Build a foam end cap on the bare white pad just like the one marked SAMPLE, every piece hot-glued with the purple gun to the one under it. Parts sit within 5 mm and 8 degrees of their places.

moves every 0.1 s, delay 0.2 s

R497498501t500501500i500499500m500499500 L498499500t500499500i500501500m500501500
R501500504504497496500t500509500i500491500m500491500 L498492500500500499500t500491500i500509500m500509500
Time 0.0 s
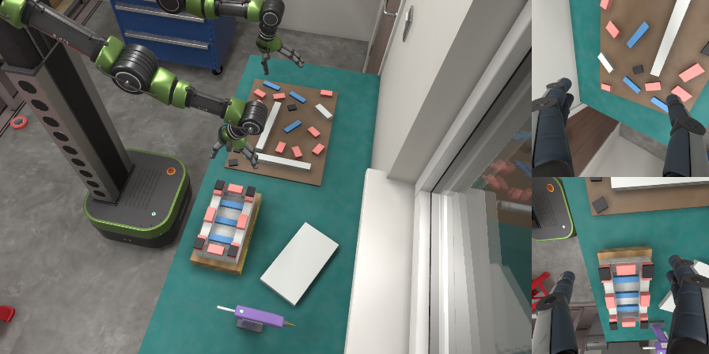C557 R476773444500600500598500479126t500425646i512574647m488574647e413687457 L518765546547588490414548519126t500575645i512426647m488426647e422703567

R508504509511492490500t500512500i500488500m500488500 L498482500499500496500t500488500i500512500m500512500
R517506515519484480500t500511500i500489500m500489500 L498467501498500493500t500489500i500511500m500511500
R525503521526477470500t500510499i500490499m500490499 L497453501497499489500t500489500i500511500m500511500
R527497524529470461500t500511500i500489500m500489500 L496443501495497486500t500489500i500511500m500511500
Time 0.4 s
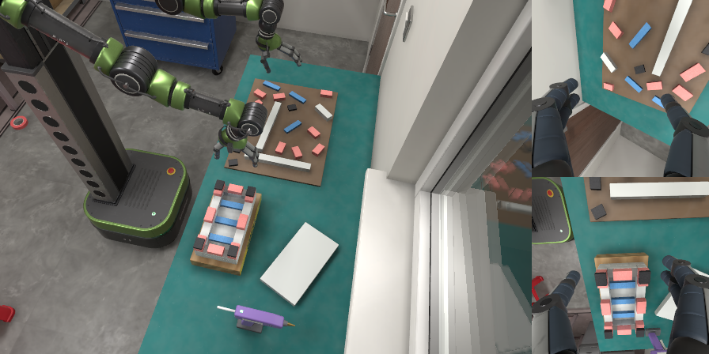C557 R478774446506599508599495485112t500435646i512563647m488563647e412688456 L518762546549587490415550518112t500565646i512436647m488436647e421704567

R525488523528466456500t500505500i500501500m500501500 L494440500492495483500t500489500i500511500m500511500
R519479520523464453500t500507501i500495501m500495501 L491442500488491483500t500489500i500511500m500511500
R512472517517464450500t500503500i500496500m500496500 L488445500483486484500t500489500i500511500m500511500
R502468513511464449500t500503499i500497499m500497499 L485451501476481489500t500489500i500511500m500511500
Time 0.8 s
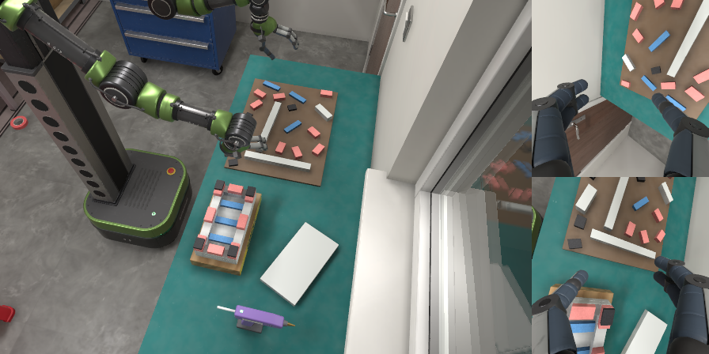C557 R489772455538579548587452511094t500445646i512556647m488556647e403698454 L517742546564576486425565511087t500552646i512449647m488449647e414710569

R494465509505464447500t500501499i500497499m500497499 L482457501470476496500t500497500i500502500m500502500
R486464504499465446500t500506500i500496500m500496500 L480465501467472504500t500489498i500508499m500508499
R480465501493467446500t500515499i500489500m500489500 L479472500467470512500t500498500i500502500m500502500
R474467496487470446500t500499500i500499500m500499500 L479479500468469518500t500489498i500509499m500509499
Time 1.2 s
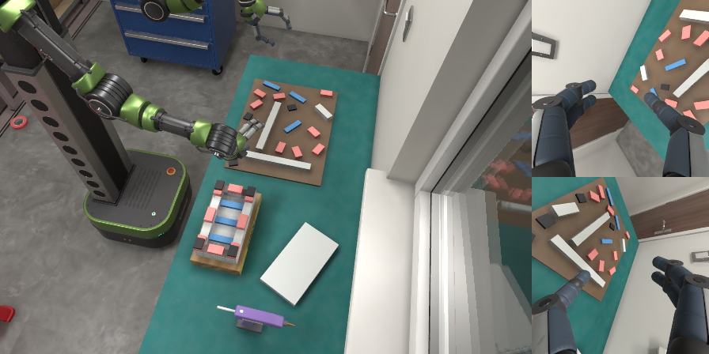C557 R490760460548543576533410530086t500449645i512551646m488551646e390709453 L512725546575563483435571473067t500542646i512458647m488458647e406715572

R471469493482473446500i500502500m500502500 L480483500471469523500t500501500i500501500m500501500
R469471490476476447500 L480488500473467525500
R469473488471479448500 L480490500475466525500
R471474485468484451500t500499500 L479493500477465522500i500498500m500498500
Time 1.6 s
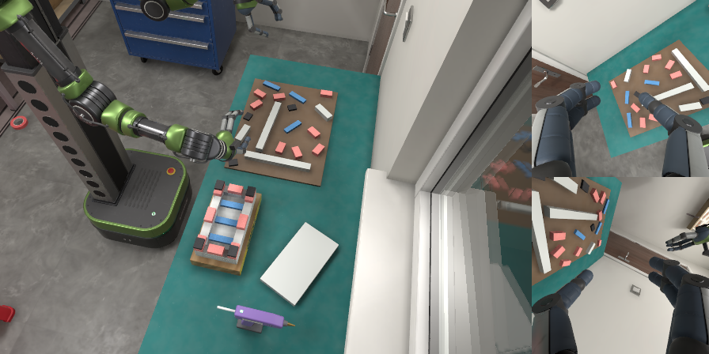C557 R481748459540528587460420544081t500451645i512548647m488548647e375717454 L505718546566573485442538427055t500536645i512464646m488464646e405716575

R474475484467489455500 L480495500479466518500
R479478485472493464500 L483497500482471513500
R485484488479497474500 L487498500487479508500
R491490493487499485500 L492499500492487504500
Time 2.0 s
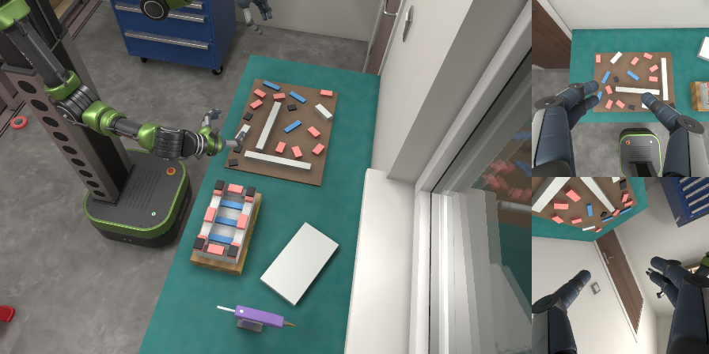C557 R472740453542538582418476553084t500449645i512549647m488549647e361723459 L498716546551585488474502404059t500538645i512462646m488462646e404717576

R496496496494500493500
hold
hold
hold
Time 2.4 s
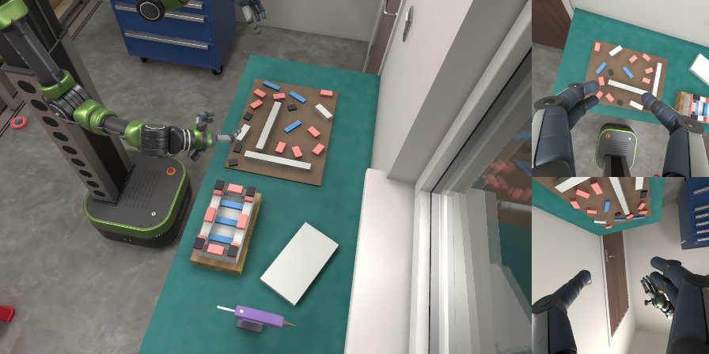C557 R469737450548543577415500553084t500449645i512549647m488549647e354725461 L496716546548587488489492401060t500538645i512462646m488462646e400718577

hold
hold
R498499501 L498499501
R497498502 L497498502
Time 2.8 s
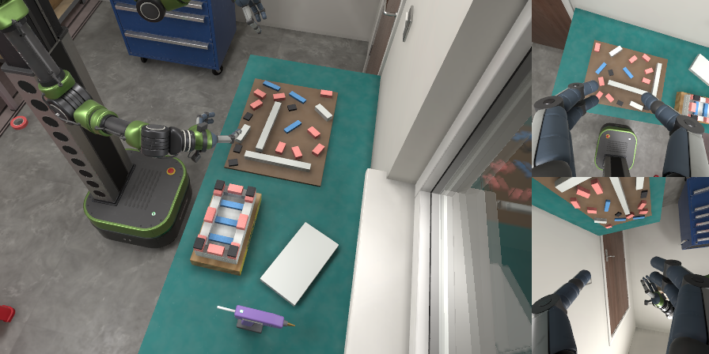C557 R469737450548542577415500553084t500449645i512549647m488549647e354725461 L496716546549586488489492401060t500538645i512462646m488462646e400718576

hold
hold
hold
hold
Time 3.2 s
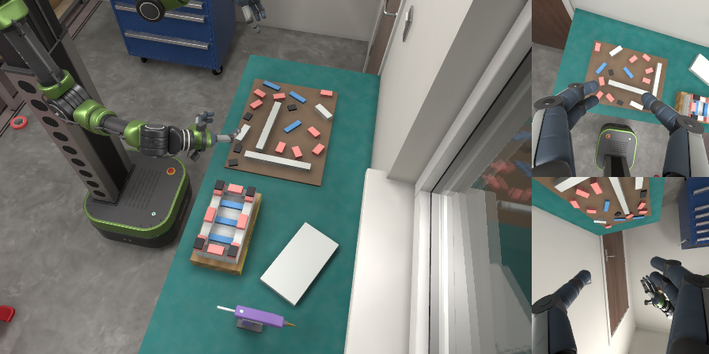C557 R469736451548542577415500553084t500449645i512549647m488549647e354725462 L495716546549586488489492401060t500538645i512462646m488462646e400719577

B500497501
B500493502
B501487503
B501481504
B501476506
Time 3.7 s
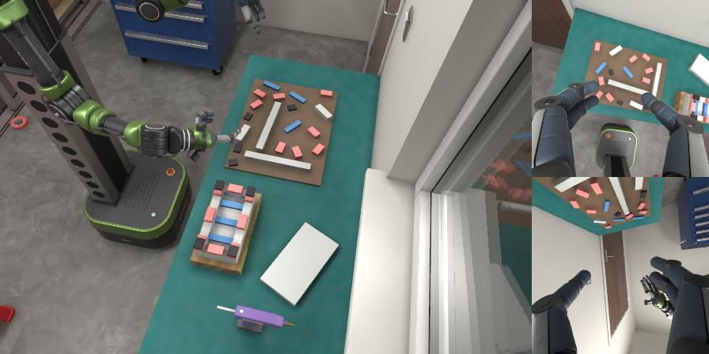C557 R469736450548543577415500553084t500449645i512549647m488549647e354725461 L495716546549586488489492401060t500538645i512462646m488462646e399719576

B501471507
B502466508
B502461509
B502457510
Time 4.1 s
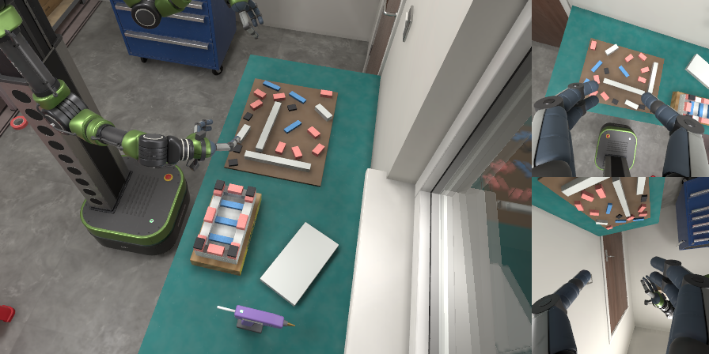C557 R468736441547542578414500551084t500449645i512549647m488549647e353725451 L493716537549586489491492401060t500538645i512462646m488462646e397719567

B503453511
B503449513
B503445514
B503441514
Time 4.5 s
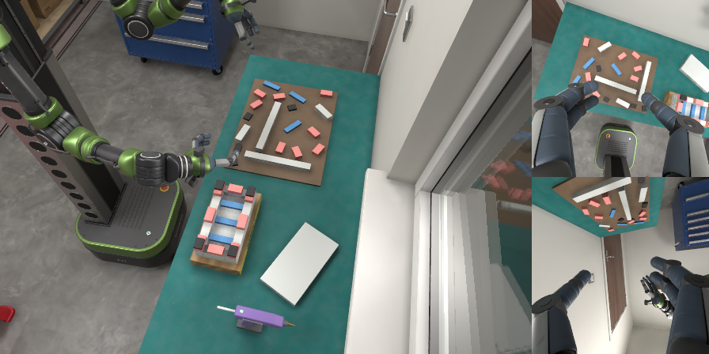C557 R468736429544542579413500549084t500449645i512549647m488549647e353725434 L490716526549586490494492401060t500538645i512462646m488462646e393719551

B504438514
B504436515
B504434516
B504432517
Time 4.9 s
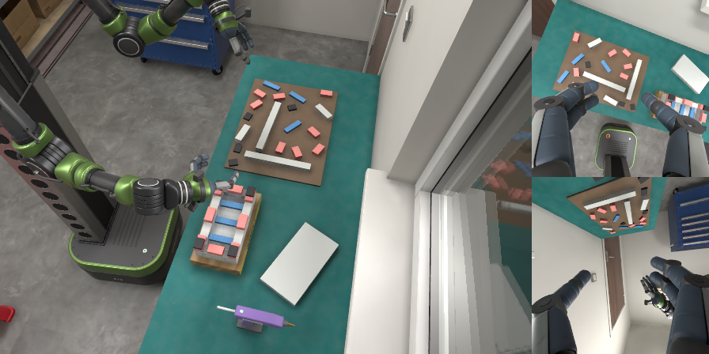C557 R469736408541542581411500545084t500449645i512549647m488549647e353725411 L486715505550586492498492400060t500538645i512462646m488462646e389719529

B504430517
B504430517
B504429517
B504429517
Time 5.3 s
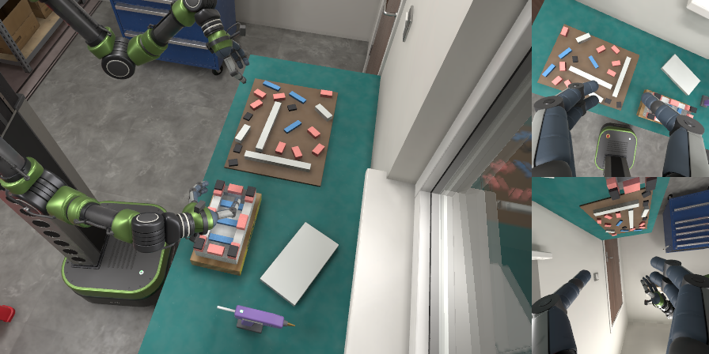C557 R471736386537542583409500540084t500449645i512549647m488549647e355725383 L483716484550586495503492400060t500538645i512462646m488462646e385718504

B504429517
B504430517
B504431517
B504432516
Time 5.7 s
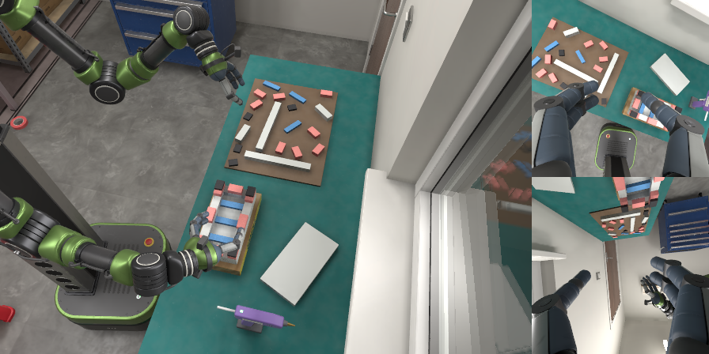C557 R473736363532542585407500536084t500449645i512549647m488549647e358725355 L481715462550586497509492401060t500538645i512462646m488462646e382718476

B504434515
B504437515
B504440515
B503443514
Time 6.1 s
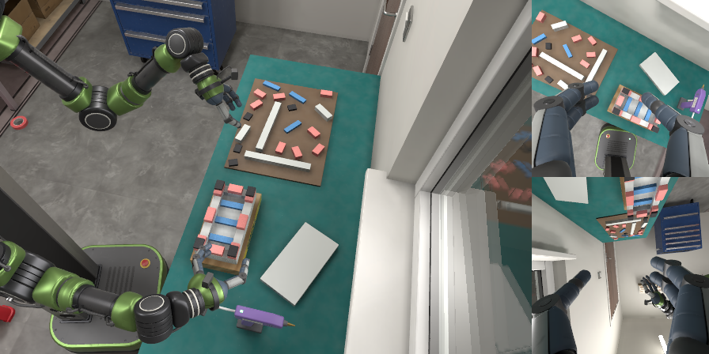C557 R477736341528542586405500531084t500449645i512549647m488549647e362725328 L480715440550586500513492401060t500538645i512462646m488462646e380718450

B503446513
B503450512
B502454511
B502459510
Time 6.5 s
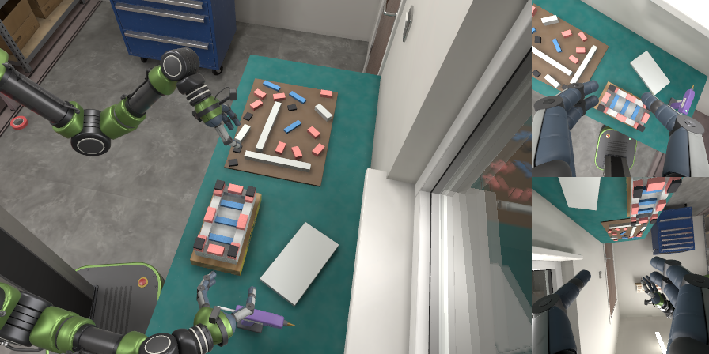C557 R481736324525542587404500527084t500449645i512549647m488549647e367725305 L480715423550586502517492402060t500538645i512462646m488462646e380719428

B502463509
B502468508
B501473507
B501478505
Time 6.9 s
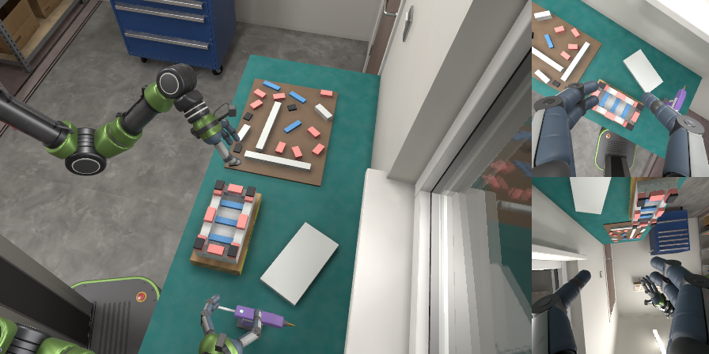C557 R485736311522542588403500525084t500449645i512549647m488549647e371725288 L480715410550586503520492402060t500538645i512462646m488462646e380719412

B501483504
B500489503
B500494501
hold
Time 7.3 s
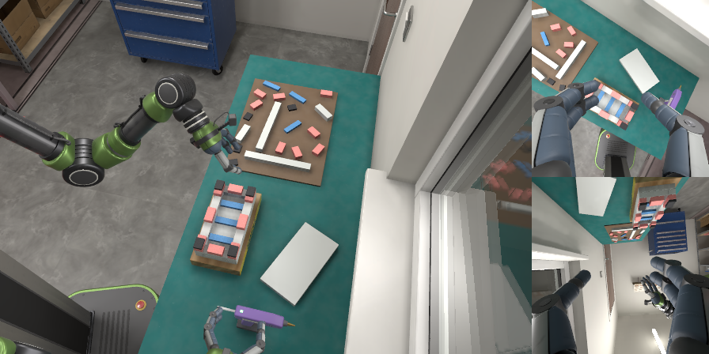C557 R487736305521542588403500523084t500449645i512549647m488549647e374725279 L481715404550586504522492403060t500538645i512462646m488462646e380719403

hold
hold
hold
hold
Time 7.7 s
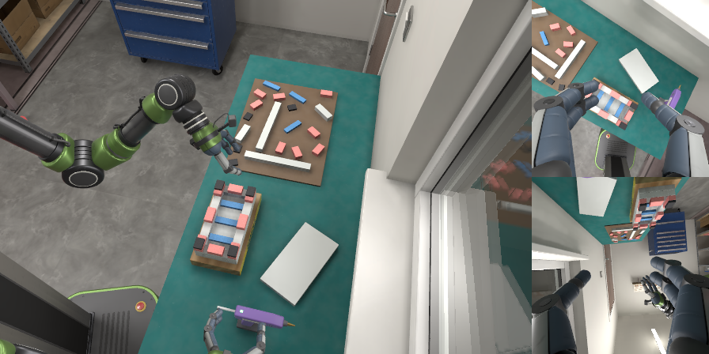C557 R487736304521542588403500523084t500449645i512549647m488549647e374725278 L481716403550586504522492403060t500538645i512462646m488462646e380719401

hold
R499501499 L499500499
R499504500e501504500 L499504500e501504500
R499509501e501510500 L498510501e501510500
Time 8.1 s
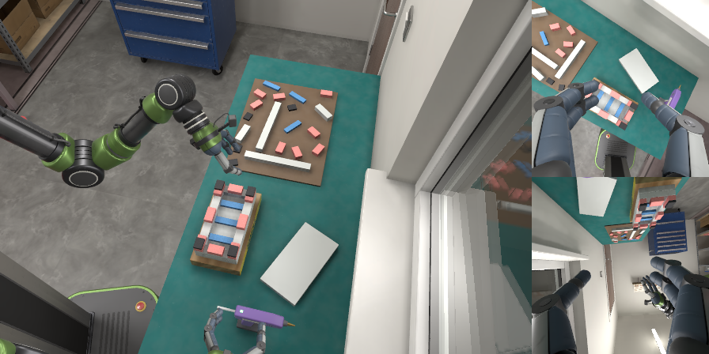C557 R487736304521542588403500523084t500449645i512549647m488549647e374725278 L481716403550586504522492403060t500538645i512462646m488462646e381719401

R499515501e501517500 L498516501e501516500
R499520500e501521500 L499520500e501521500
R499525500e501524500 L499525500e500524500
R499530500e501525500 L499530500e499526499
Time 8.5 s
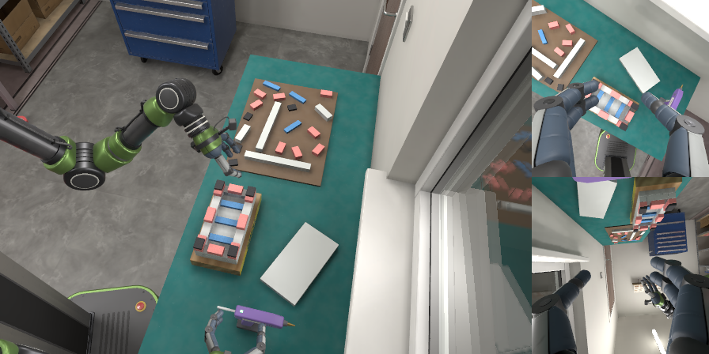C557 R487740304521542588403500523084t500449645i512549647m488549647e374728278 L481720403550586504522492403060t500538645i512462646m488462646e380721401

R498530500e501525500 L499530500e498526500
R498527500e501525500 L499527500e500525500
R499524500e501525500 L499524500e501525500
R499524500e502525500 L498524500e501525500
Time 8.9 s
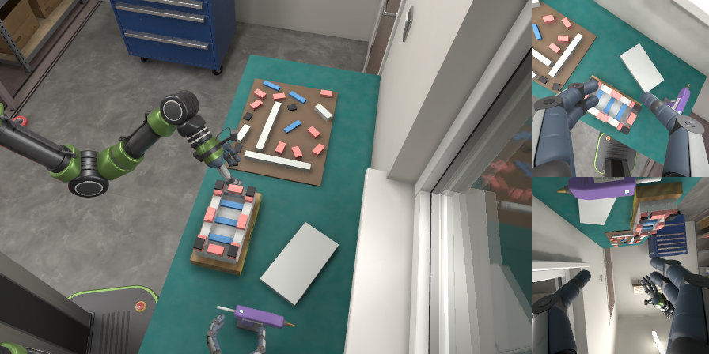C557 R487751304521542588403500523084t500449645i512549647m488549647e374737278 L481730403550586504522492403060t500538645i512462646m488462646e380730401

R499523500e502525500 L498523500e501525500
R499524500e501525500 L499524500e501525500
R499523500e502525500 L499524500e502525500
R499525500e501525500 L499525500e501525500
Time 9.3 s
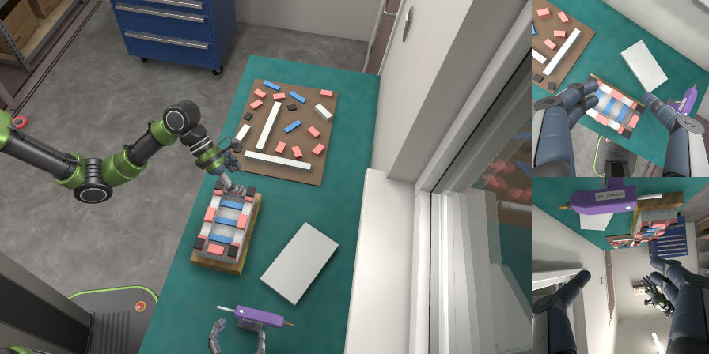C557 R487760304521542588403500523084t500449645i512549647m488549647e374746278 L481739403550586504522492403060t500538645i512462646m488462646e380739401

R499524500e502525500 L499524500e501525500
R499525500e501525500 L499525500e501525500
R499524500e501525500 L499524500e501525500
R499524500e501525500 L499524500e501525500
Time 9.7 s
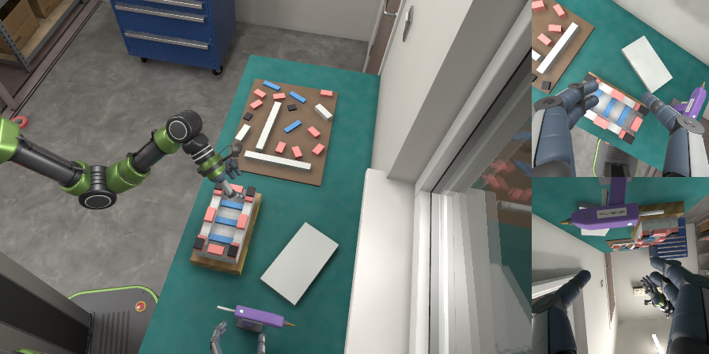C557 R487769304521542588403500523084t500449645i512549647m488549647e374755278 L481748403550586504522492403060t500538645i512462646m488462646e380748401

R499525500e501525500 L499524500e501525500
R499525500e501525500 L499525500e501525500
R499524500e501525500 L499525500e501525500
R499523500e501525500 L498524500e501525500
